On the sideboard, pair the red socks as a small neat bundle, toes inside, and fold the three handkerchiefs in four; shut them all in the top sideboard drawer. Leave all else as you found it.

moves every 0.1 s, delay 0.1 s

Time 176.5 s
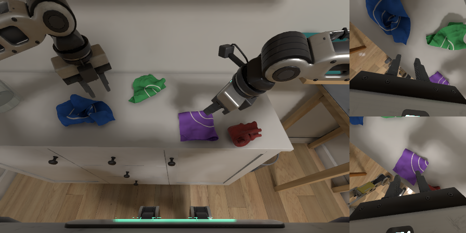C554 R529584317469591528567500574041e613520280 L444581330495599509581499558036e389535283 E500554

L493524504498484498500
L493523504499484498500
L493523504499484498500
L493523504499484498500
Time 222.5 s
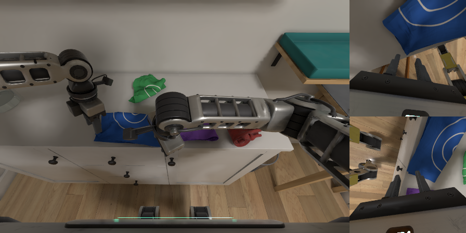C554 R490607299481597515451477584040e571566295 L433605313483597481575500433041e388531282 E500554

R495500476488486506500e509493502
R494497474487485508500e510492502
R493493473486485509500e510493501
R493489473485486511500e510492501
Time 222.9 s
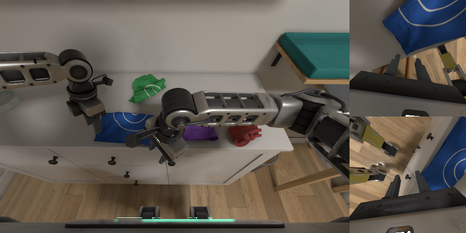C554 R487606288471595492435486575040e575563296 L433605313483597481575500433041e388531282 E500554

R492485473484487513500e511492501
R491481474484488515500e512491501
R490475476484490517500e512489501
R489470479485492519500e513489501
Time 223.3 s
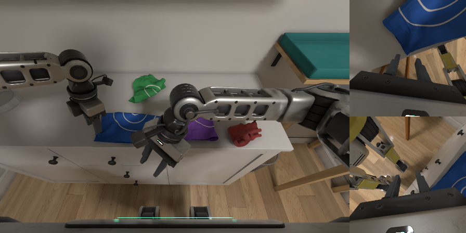C554 R484599277456583465424488564040e579560296 L433605313483597481575500433041e388531282 E500554

R488466484485495521500e513489500
R487462491486499522500e514489499
R487459498487503522500e513488499
R486457505488506522500e514488499
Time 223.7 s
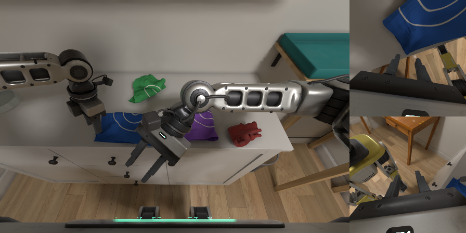C554 R478584271436557448427477564040e585555296 L433605313483597481575500433041e388531282 E500554

R486456515489510522500e514489498
R487457525491513521500e514489497
R490459533493517520500e514489496
R493463541494521517500e515489495
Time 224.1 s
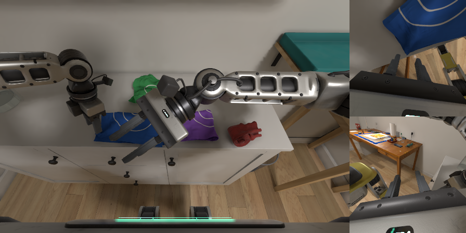C554 R473565279415526454447466578040e590549295 L433605313483597481575500433041e388531282 E500554

R497469548495524513500e514489495
R501476554496525510500e513489495
R506483558497527507500e513488495
R512490560498528502500e513488494
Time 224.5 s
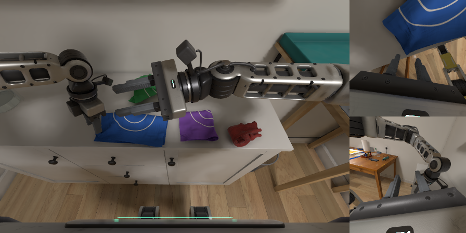C554 R472553301401507486485465592040e596544293 L433605313483597481575500433041e388531282 E500554

R518498559497527498500e514490493
R524505556497527495500e513489493
R529513552496526491500e512488493
R533517546496523488500e512490492
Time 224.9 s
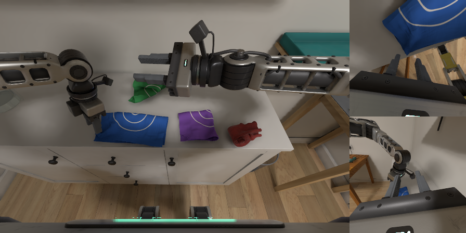C554 R481553325404512526521468592040e602539291 L433605313483597481575500433041e388530282 E500554

R536523538494520485500e511491492
R539526530493518483500e510492492
R540528522492515482500e510491492
R539529514490512482500e510492492
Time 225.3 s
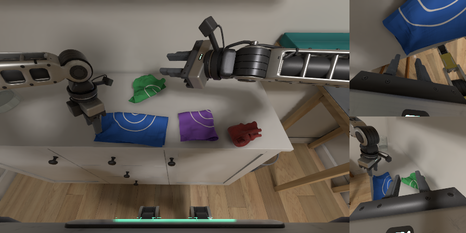C554 R497563340421535550540469586040e607534287 L433605313483597481575500433041e388531282 E500554

R538528506489510483500e508490493
R536526499488507483500e508490493
R534524493488504484500e507492493
R531521489487502486500e507494493
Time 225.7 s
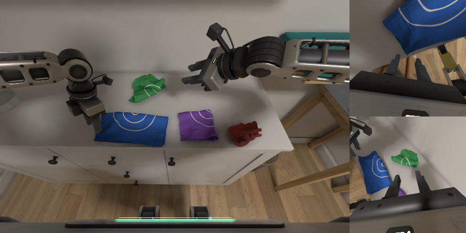C554 R513575342439562550544473586040e611531284 L433605313483597481575500433041e388531282 E500554

R528519485487500488500e506496493
R525516482487499489500e505496494
R521513481488497490500
R518510480488497492500
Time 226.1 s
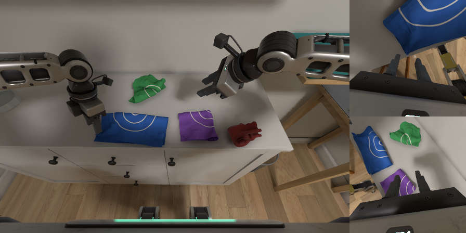C554 R525583335452579537539482590040e614529280 L433605313483597481575500433041e388531282 E500554

R516508481489497493500
R513506482491496495500
R511504484492496496500
R509502486493497497500
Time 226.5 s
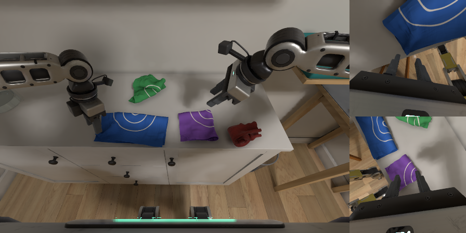C554 R531586327457588522533493594040e616527278 L433605313483597481575500433041e388531282 E500554

R506501489494497498500
R504501492496498499500
R503501495497499499500
hold
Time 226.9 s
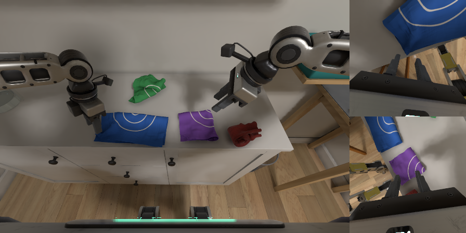C554 R534586323459590513530499596040e616527277 L433605313483597481575500433041e388531282 E500554

hold
hold
R500500500 L508499502502494498500
L515499503504487497503
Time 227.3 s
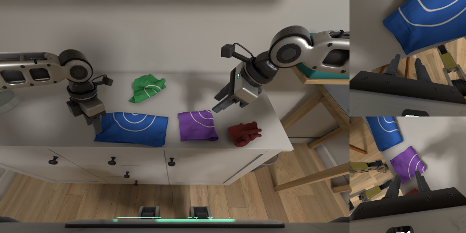C554 R534586322460591512529500596040e616527277 L434605314483597481575500434041e388531282 E500554

L519499503506485497500
L519499503506485497500
L518499503506486497500
L518500504506486497500
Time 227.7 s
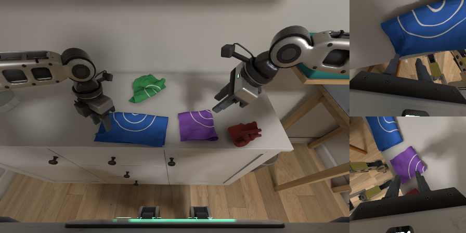C554 R534586322460591512529500596040e616527277 L441605315491599486588501452044e389531283 E500554

L518500504506485497500
L519500504505485497500
L523506504505486497500
L526513504505487498500
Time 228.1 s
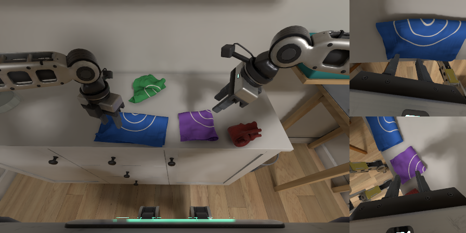C554 R534586322460591512529500596040e617527277 L450605317498600493596500472044e390532284 E500554

L528516504505487499500e517507516
L526515504504488499500
L516509502503492499500
hold
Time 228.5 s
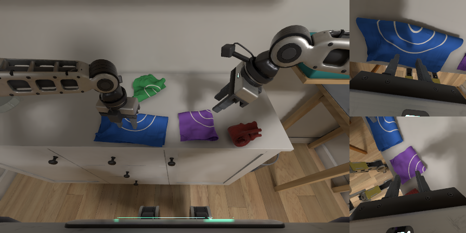C554 R534586322460591512529500596040e616527277 L461611318500600499600500490044e397535290 E500554

L500500500
hold
hold
L500505500
L500510500
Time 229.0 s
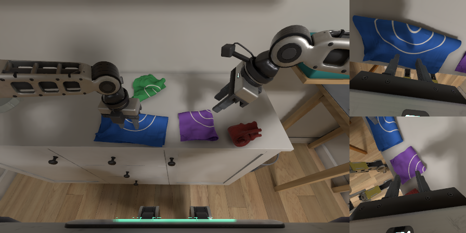C554 R534586322460591512529500596040e617527277 L461611318500600500600500491044e397536290 E500554

L499513500
L499513500
L500512500
L500512500
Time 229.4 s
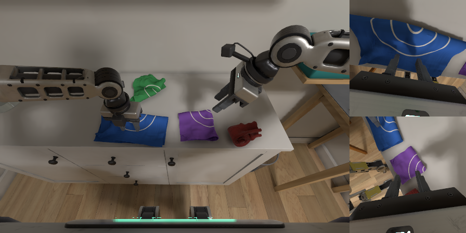C554 R534586322460591512529500596040e617527277 L461616318500600500600500491044e398539290 E500554

L500509500
L500506500
L500504500
L500504500
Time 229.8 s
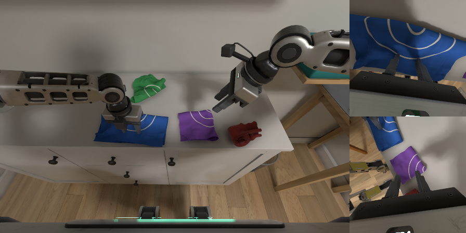C554 R534586322460591512529500596040e617527277 L461620318500600500600500491044e399541291 E500554

L500503500
hold
hold
L500502500500500500493
hold
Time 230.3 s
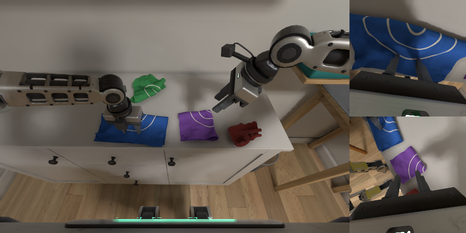C554 R534586322460591512529500596040e616527277 L461621318500600500600500491043e399541291 E500554

hold
hold
L500502500500500500493
hold
hold
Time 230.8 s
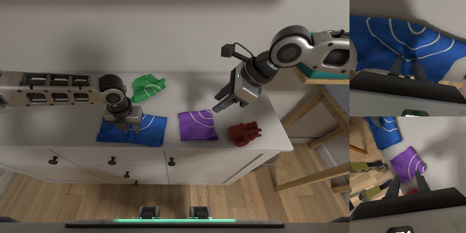C554 R534586322460591512529500596040e617527277 L461621318500600501600500491030e399541291 E500554

hold
L500502500499500500492
hold
L499502500500500500500
hold
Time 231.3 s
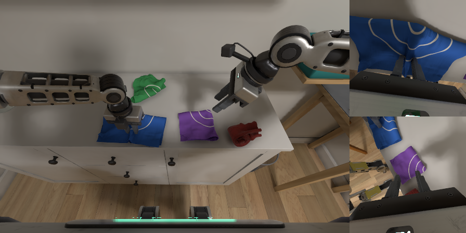C554 R534586322460591512529500596040e616527277 L461621318500600500600500491022e399541291 E500554

L499502499500500500492
hold
hold
hold
L500502500500500500494
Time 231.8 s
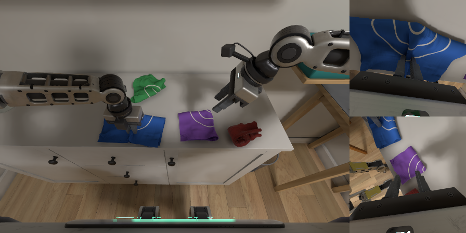C554 R534586322460591512529500596040e616527277 L461621318500600500600500491014e399541291 E500554

hold
hold
hold
L500502499500500500495
hold
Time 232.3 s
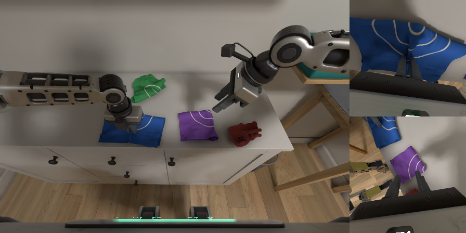C554 R534586322460591512529500596040e617527277 L461621318500600501600500491011e399541291 E500554

L499502499499500500495
L499502499499500500495
hold
hold
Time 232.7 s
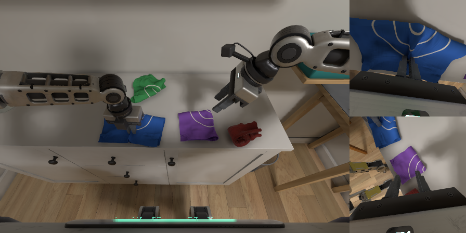C554 R534586322460591512529500596040e616527277 L461621318500600500600500491008e399541291 E500554

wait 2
L497495500500499500500
L494488500
L493484501
L494484501
L494484501500499500500
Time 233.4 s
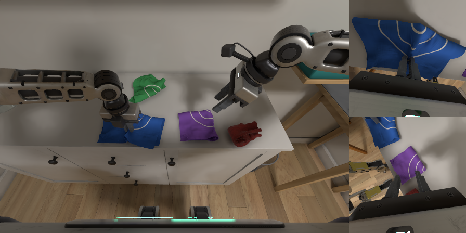C554 R534586322460591512529500596040e617527277 L459617318500600500600500492008e397539289 E500554

L494484501e495489497
L493484501
L494484500
L494484500500499500500
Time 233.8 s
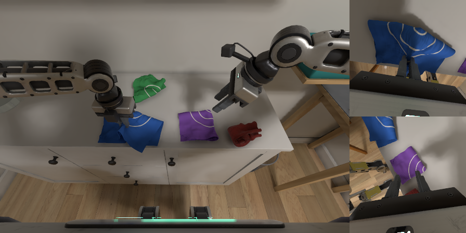C554 R534586322460591512529500596040e617527277 L456610319500600500600500493008e394535288 E500554

L493484501
L491485502
L488487503500499500500
L487488503
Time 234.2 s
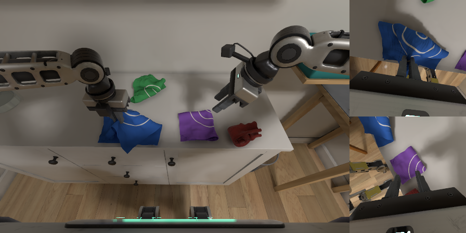C554 R534586322460591512529500596040e616527277 L453603319500600501600500494008e391532285 E500554

L486488503
L486488503499499501500
L486487503
L487487503500499500500
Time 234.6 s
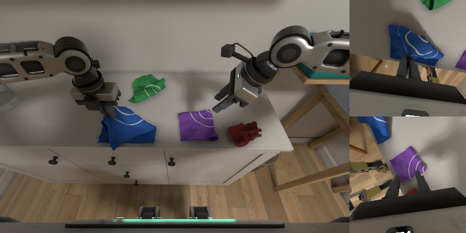C554 R534586322460591512529500596040e617527277 L447598320500600500600500495008e388530282 E500554

L487488503
L487488503
L486487503500499500500
L486487503
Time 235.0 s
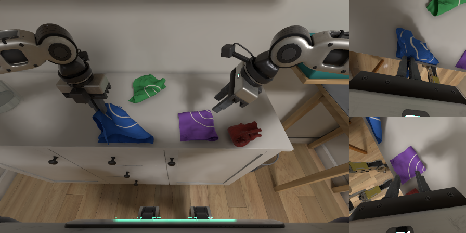C554 R534586322460591512529500596040e617527277 L442592322500600500600500496008e385528278 E500554

L487489503
L492493502
hold
L500500500
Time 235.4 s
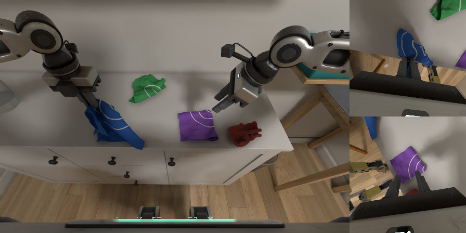C554 R534586322460591512529500596040e617527277 L437588323500600500600500497008e383526275 E500554

hold
hold
hold
hold
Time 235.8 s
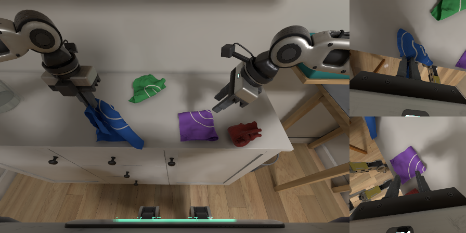C554 R534586322460591512529500596040e617527277 L437588323500600500600500497008e383526275 E500554

hold
hold
hold
hold
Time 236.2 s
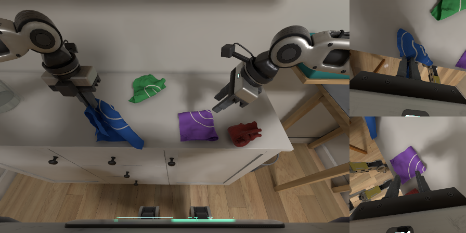C554 R534586322460591512529500596040e617527277 L437588323500600500600500497008e383526275 E500554

hold
hold
hold
hold
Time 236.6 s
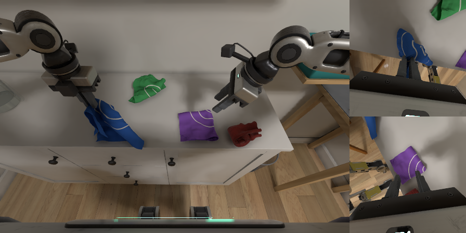C554 R534586322460591512529500596040e617527277 L437588323500600500600500497008e383526275 E500554

hold
hold
hold
hold
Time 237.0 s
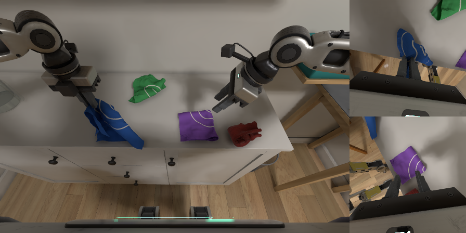C554 R534586322460591512529500596040e617527277 L437588323500600500600500497008e383526275 E500554

hold
R496500500500499502500 L503497500500494500500
R492500500501498503500 L505494501500488500500
R490500500501498504500 L506492501500487500500e503494504
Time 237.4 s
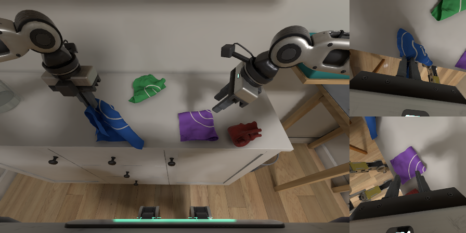C554 R534586322459590512529500596040e616527277 L437587323500600500600500500008e383526275 E500554

R490500500501498504497 L505493501500487500500
R490500500501499504500 L506493500500487500500
R490501499501499503500 L506493500500487500500
R490501500501498504500 L506493501500487500500
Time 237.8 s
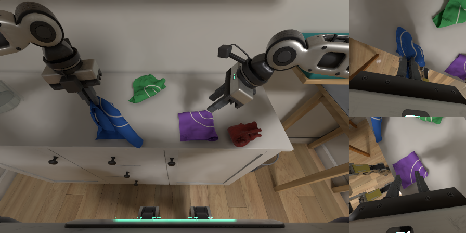C554 R529587322453588512526500596037e616528278 L440584323500600500598500520007e384525277 E500554

R490500500501498504500 L506493501500486500500
R490500500500498504500e497498504 L506493501500486500500
R490500499500498504500e496500504 L506492501500487500500
R490500500501499504500 L506493501500487500500
